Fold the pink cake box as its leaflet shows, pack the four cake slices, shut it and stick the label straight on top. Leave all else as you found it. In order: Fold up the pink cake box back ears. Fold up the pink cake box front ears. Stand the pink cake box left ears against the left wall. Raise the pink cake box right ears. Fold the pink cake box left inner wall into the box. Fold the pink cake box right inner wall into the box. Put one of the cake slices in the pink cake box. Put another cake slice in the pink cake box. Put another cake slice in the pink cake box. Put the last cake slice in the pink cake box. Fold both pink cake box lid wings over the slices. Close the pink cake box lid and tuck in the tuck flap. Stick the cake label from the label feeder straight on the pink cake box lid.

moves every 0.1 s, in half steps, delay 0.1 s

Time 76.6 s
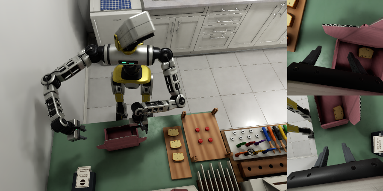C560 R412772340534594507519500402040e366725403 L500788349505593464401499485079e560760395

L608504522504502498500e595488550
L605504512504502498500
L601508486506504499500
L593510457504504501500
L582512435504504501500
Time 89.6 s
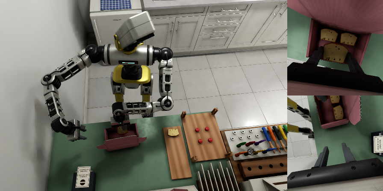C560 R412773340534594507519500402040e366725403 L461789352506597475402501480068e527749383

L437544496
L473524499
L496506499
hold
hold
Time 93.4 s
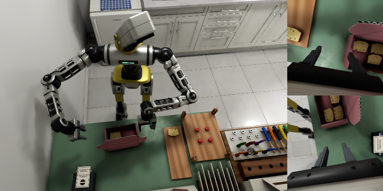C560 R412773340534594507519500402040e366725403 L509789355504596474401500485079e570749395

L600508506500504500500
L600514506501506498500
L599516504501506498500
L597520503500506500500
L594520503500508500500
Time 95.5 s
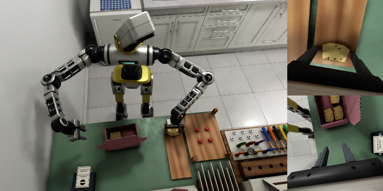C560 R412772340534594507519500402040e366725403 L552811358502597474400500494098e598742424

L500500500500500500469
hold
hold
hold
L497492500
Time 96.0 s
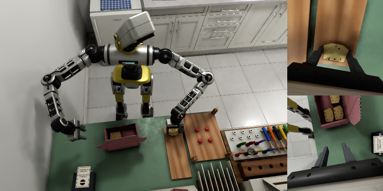C560 R412773340534594507519500402040e366725403 L552811358502597474400500494069e598742424

L490458500500498500500
L477422500
L450422499500496500500
L424440499500494500500
L409458499500492500500
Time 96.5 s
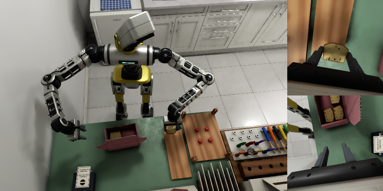C560 R412772341534594507519500402040e366725403 L544797358502597474400500492068e597740421

L402468498500492500500e446522429
L399476499500492500500
L399482499500494500500
L399490499500496500500
L398494500500496500500
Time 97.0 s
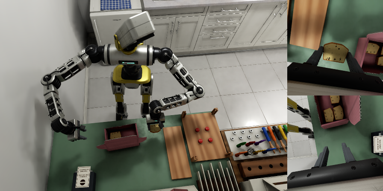C560 R412773340534594507519500402040e366725403 L516789357504597474401500485068e581747402

L396496499500496500500
L396496499
L398498500499498502500e409504461
L400504500500496503500e412488463
L409528499e422490473
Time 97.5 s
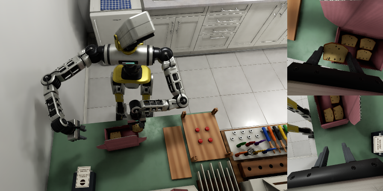C560 R412773340534594507519500402040e366725403 L488788356505597474402500482068e556751388

L424546499500498500500e435506489
L459534500e463510499
L487512500
L500502500
hold
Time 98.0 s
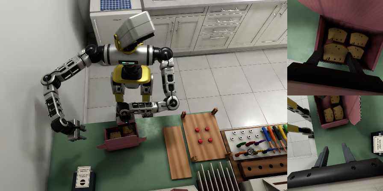C560 R412772340534594507519500402040e366725403 L474795356506597475402500480068e541751384

L500506500
L501534498
L501562498500502500500
L501568498
L500558500
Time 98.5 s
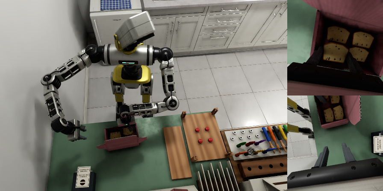C560 R412773340534594507519500402040e366725403 L475805356505597475402500481068e542754386

L500542500
L500528500
L500514500
hold
hold
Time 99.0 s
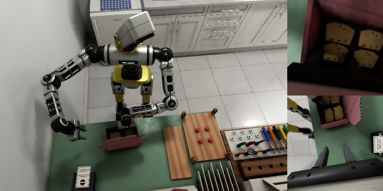C560 R412773340534594507519500402040e366725403 L474813356505597475402500481068e541758388

L500498500500500500511
hold
hold
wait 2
L498494499
L498480499
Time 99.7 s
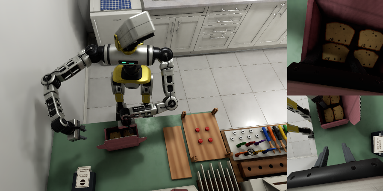C560 R412773340534594507519500402040e366725403 L474813356505597475402500481079e541758388

R505494497 L500446500500504500500e504474485
R509490495 L506418502501508498500e511462480
R511488493 L516420502504518495500e519460482
R511488493 L522436505505530494500
R512486492 L526454506503534492500
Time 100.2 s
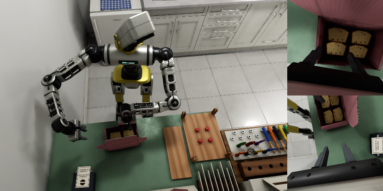C560 R415770339534594507519500402040e367724401 L477795356504597476400503495079e545749384

R512486492 L526464506505534491500
R511488493 L526468506506534492500
R511488493 L526468506505532494500
R512488492 L528468504504532495500
R513488490 L527468501505534497500
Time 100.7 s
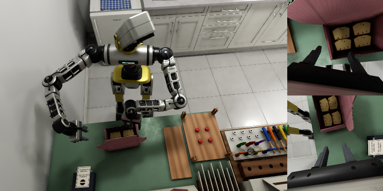C560 R417767337534594507519500402040e369723399 L484786358503598478403508525079e551744383

R512490489501500498500 L526466500507534501500
R512490489e512488489 L526464500506534505500
R512492489500500497500 L527464498508534506500
R510494487501502496500 L525464497508534506500
R510496485 L525466497507532508500
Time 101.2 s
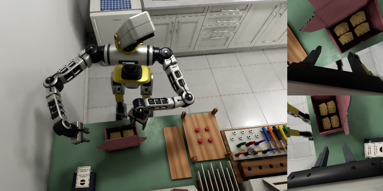C560 R421764334536593507519500402040e373721396 L492775358493599486419502558079e563738386

R508498483501500496500 L527466498507532508500
R508498483502500494500 L528466497507534508500
R507500485502500494500 L526468493505534507500
R505502484501500496500 L525476484501532508500
R505504484502500494500 L526484477497530513500
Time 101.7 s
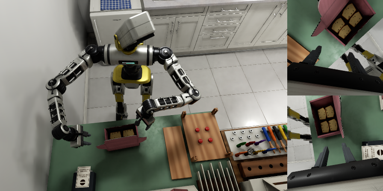C560 R423764330540591509519501402040e377721393 L499767357483598494439494579079e570735389

R505504484502500494500 L526492467494528518500e534496522
R505504484501500493500 L527498460489528520500e534500525
R504504482501500493500 L526500457488526518500e524512521
R504504482502500494500 L524502457488526518500e521512519
R505504484501500496500 L524502457488526521500
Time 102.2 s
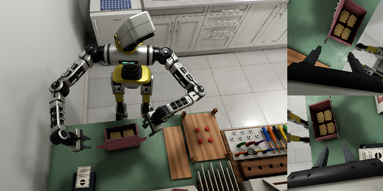C560 R424765325546588511519502402040e383723389 L507765345463593493466494594079e579736395

R505504484501500496500 L524502460488524521500
R504502488501500496500 L518502468490518515500
R501502493 L511500480493512509500
R500502497501500498500 L503500492
hold
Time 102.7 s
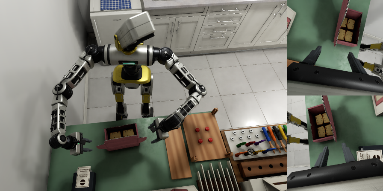C560 R425766322548587512519502402040e387723387 L511766338451587492481498598079e581738397

L500500500500500500500
hold
R501504498 L496504499500500500461
R516528500 L482528496
R529554502 L468554495
R529552502 L471552495
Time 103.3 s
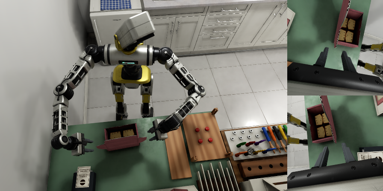C560 R428770322549587512519503402040e388724386 L508770338450586492481498598040e580739397

R522536505 L480536497
R518528504 L483530499
R515526504 L483528499
R509516502 L491516498
hold
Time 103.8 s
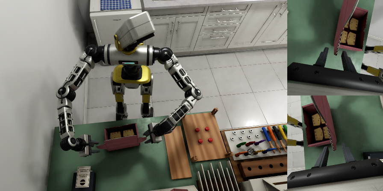C560 R433780323549586512519503402040e389730386 L503780337450587492481498598040e575744396

R500500500
L500500500
R500500500500500500460 L500500500500500500460
hold
hold
hold
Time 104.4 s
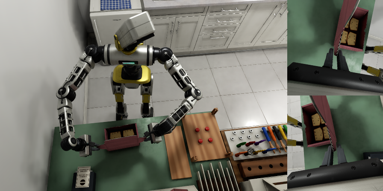C560 R433780323549587512519503402002e389730386 L503780337450586492481498598002e576744396

R499500502500502500500 L500500500500496500500
R499500507500516500500e472496513 L498500506500484500500
R500500513499530502500 L496500512500470500500
R500500516499536502500 L494500513501464498500
R502500514502536501500 L493500512501464498500
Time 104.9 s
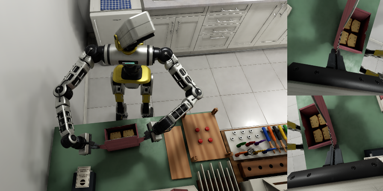C560 R433779325550587503504502400002e380730392 L502780339453587484465498594002e578745398

R503500512502536501500 L493500512501464498500
R504500514502536501500 L492500514501464498500
R504500514500536500500 L490500513501462498500
R506500515499536502500 L488500511500462500500
R506500515499538502500 L488500511498464499500
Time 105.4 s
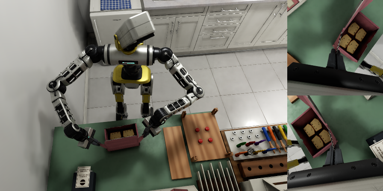C560 R434779329547587486469502405002e370730399 L500780342462587469435498576002e579746400

R506502515500536500500e477490523 L487500513498464499500
R507502513497536500500e482486516 L487502510498464499500
R508502512496536499500 L487502507496464499500
R509502507494536498500 L486502504494464501500
R512504504494536498500 L486502499493464499500
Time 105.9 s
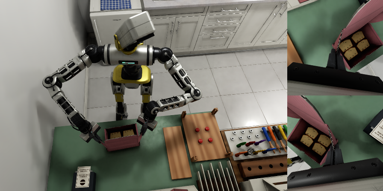C560 R435780332539586467438499422002e365728404 L497780345476586455412501548002e574749397

R512504502492536497500 L487504497493466499500
R512506502492534497500 L487504497492466501500e467512484
R513506500491534495500 L485506496489466501500e464512484
R513506500489534494500 L485506493489466501500
R516508500491534493500 L487506494488466503500
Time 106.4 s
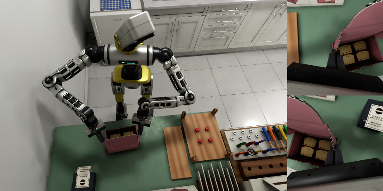C560 R438781333529582450417496445002e365730404 L494781344492582443402503519002e567752394

R517508498489534491500 L487508494488466503500
R515508497489534491500 L486508492485468503500
R515510497487532490500 L486510492485468503500
R515512497485530490500 L487510490481470505500
R514514496482528488500 L489512491479472504500
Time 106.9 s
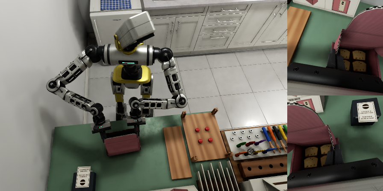C560 R442783332515572432402500479002e370738401 L490783342513572432402500482002e552759391

R513516493479524488500 L492516488476476504500
R510520490474520487500 L493518487472480503500
R507524488470512489500e511540512 L496522486467490499500e485512506
R504526485466504491500e508538516 L498526486465498495500e497510508
R501528486465496495500 L503526487466504491500e504510508
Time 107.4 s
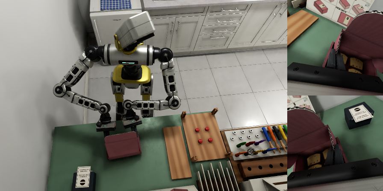C560 R445787330508551415400509496002e374750403 L489787339525551418406491466002e547763393

R500528484466492501500 L506526487469508488500
R497526485468488505500 L508526486471512485500
R496524486471488508500 L509524489474514484500
R498516493482492506500 L505516494485508490500
L501506498495502496500
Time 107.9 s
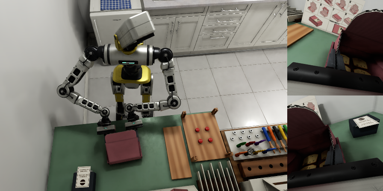C560 R445794326516523404401504484002e374758409 L491794335522523405403496477002e549765395

R501502498
hold
R501502498502500501540
R501502498502500501540
R500502497502500501539
hold
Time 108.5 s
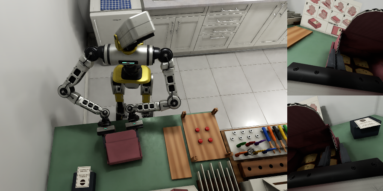C560 R445794326517522404401504484045e375758409 L491794335522522405403496477002e549765395

R495496506
R488488541500496503500
R481482572500492510500e455478534
R479480555502490520500e460466522
R481480521506490528500e469460506
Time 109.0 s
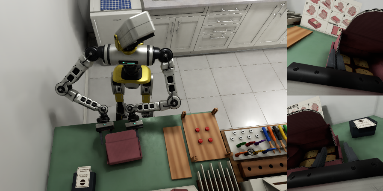C560 R442792336519524405402498480050e367753414 L491794335522522405403496477002e549765395

R482480506508488532500
R481480505509488533500
R479482504509488533500
R479480504509488533500
R481480505509490533500
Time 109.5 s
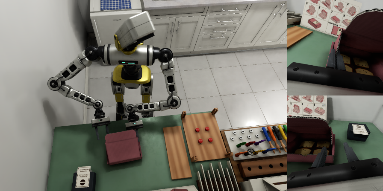C560 R436786338520537409410471468050e361742414 L491794335522522405403496477002e549765395

R481480505508490532500
R485478503508486532500
R493476499509484530500e493456492
R498474496509484530500e497456488
R504470495509482530500e501458486
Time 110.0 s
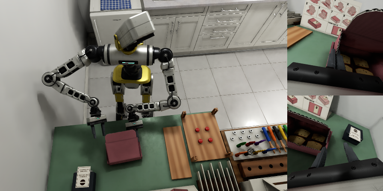C560 R433780339519548414425450456050e359733414 L491794335522522405403496477002e549765395

R507470495509480527500e504458485
R508470493509480527500
R506470492510480529500
R508470493510480529500
R508470493509480527500
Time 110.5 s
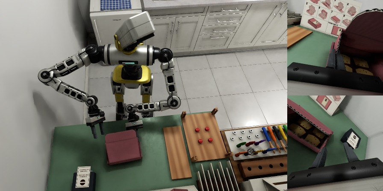C560 R434772338519560423451437439050e360722410 L491794335522522405403496477002e549765395

R505470494510480526500
R508470493512480527500
R512472492510480529500
R526478487512480527500
R543484481514480524500
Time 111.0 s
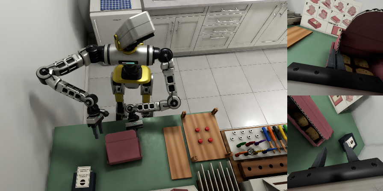C560 R437763336515573433485435426050e367709403 L491794335522522405403496477002e549765395

R564492474518480522500
R578500470522480520500e587470436
R585502468522480517500e597476439
R582506473520480516500
R557520502517488511500
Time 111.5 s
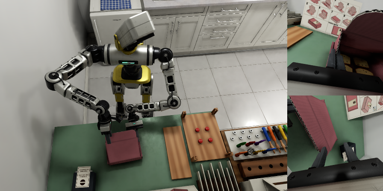C560 R457762328510586451512450414050e391702387 L491794335522522405403496477002e549765395

R527534527509496505500
R506536531
R497532523500500500500
R496534518503500500500
R497540513
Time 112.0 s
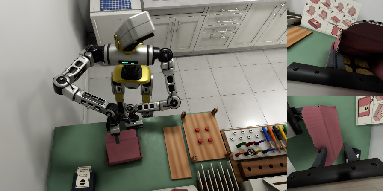C560 R462768333508589456518455412049e393704385 L491794336522521405403496477002e549765395

R498542506
R498540499
R501538493e511516493
R502534488e513512493
R502528484
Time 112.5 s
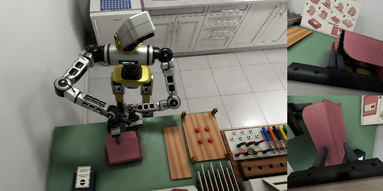C560 R462778333508590457518456412049e394709384 L491794336522521405403496477002e549765395

R502524481
R502520481
R501516483
hold
R501506493
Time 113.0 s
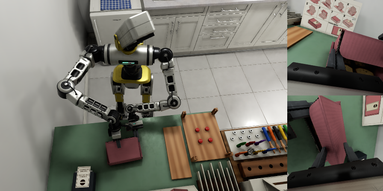C560 R463781329509590458518457411050e397711383 L491794335522522405403497476002e549765395

hold
R500504497
R500502497497500500472
R498504496
R501506493
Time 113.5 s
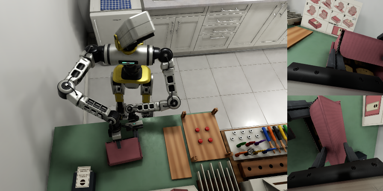C560 R463782329508590457518457412030e397711383 L491794335523522405403497476002e549765395

R501506493
hold
hold
R500506497 L498502503500502503528
hold
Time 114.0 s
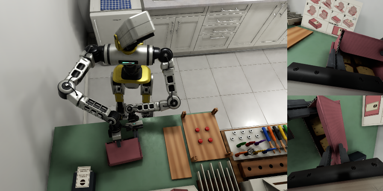C560 R463782328508590457518456412023e397712383 L491794335523522405403497476002e548765395

hold
hold
hold
L498496516500502497500
L495490542500504497500e504500501
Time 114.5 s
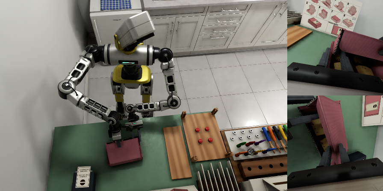C560 R463782328508590457518456412023e397712383 L491794336522523405403496477030e549765395

L492486558501504496500
L493484561501504496500
R497510500496502499500 L501488547510502497500
R498516503490502497500 L517492524522500502500
R495522506485500496500 L525494510529500505500
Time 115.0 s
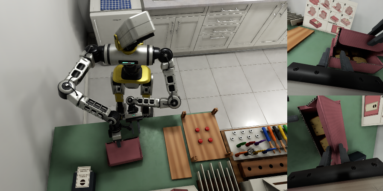C560 R463783329509589454517454413023e396712383 L490790350519528406402500480030e552766396

R497524508484500498500 L527492508531500506500e534482499
R497524508484502498500 L527492508531500506500e532480498
R497522508482500496500 L527492508532500505500
R497524508484500498500 L527494508532500505500
R497524508485500496500e493520502 L527492511529500505500
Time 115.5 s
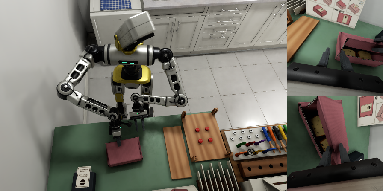C560 R463787331511581442516441421023e393716384 L497788353516553417402500481030e560762397

R497526510488500496500e494518501 L527492511529500505500
R497526510490500497500 L527492511532500505500
R497522510494500498500 L519494508525500504500
L508496503
hold
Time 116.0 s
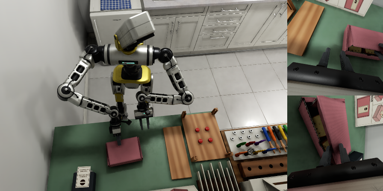C560 R462793333514573433515432428024e392721384 L504786356512574434402500481030e567758398

hold
R499502502502502501517
R499504502510500503500
R499506502522498505500
R497506500525500504497
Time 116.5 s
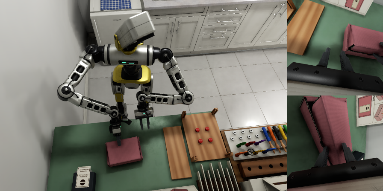C560 R462794334513577437516436425041e393719384 L503786356513574434402500481030e567759398

R497506500525500504500
R499504502526498506500
R499504502526498506500
R499506502528500504500
R499508502529500505500
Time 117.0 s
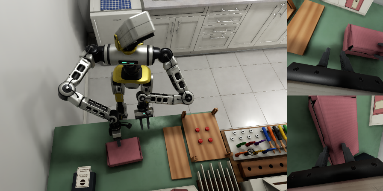C560 R462795334509589456519455413038e395716383 L503786356513574434402500481030e567759398

R499508502528500507503
R499508502528500507500
R502508501526500506500
R502512501523500503500
R500512500520500503500
